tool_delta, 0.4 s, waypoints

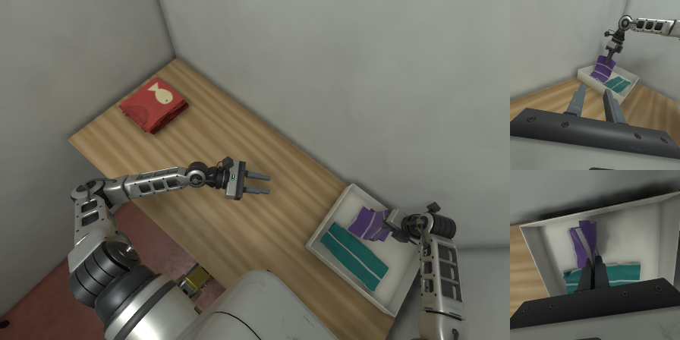R 502 751 86, 7 99 11, 80 1 -60, 4. L 85 676 201, 98 17 -8, -8 -1 -100, 32. Base. Camera 1653, 7 94 35, 100 -8 0

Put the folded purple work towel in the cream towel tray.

R498571549527507499501 L500500500500500500501
